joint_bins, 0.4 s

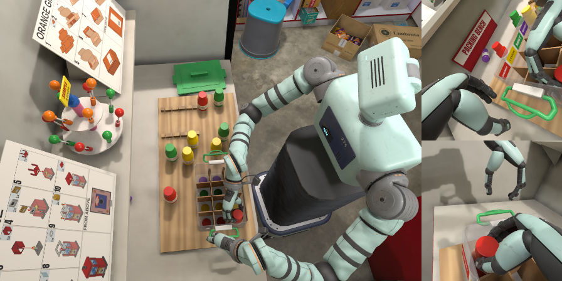R joints 53 12 -40 93 71 -78 61, 463 128 111, -30 45 -84, 83 56 1, 30, tips 13 17 104, 18 59 105, 3 60 105. L joints 44 37 -7 104 89 -111 32, 545 211 163, 0 0 -100, -80 60 0, 40, tips 13 -13 105, 17 -66 105, 4 -66 105. Torso joints 237. Base. Camera 617 286 1109, -12 -42 -90, -97 25 1

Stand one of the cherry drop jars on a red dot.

128 128 128 128 128 128 128 93 128 119 130 128 133 129 128 132 129 128 128 128 128 128 128 128 148 129 130 128 128 125 128 128 125 128 128 128 128 128
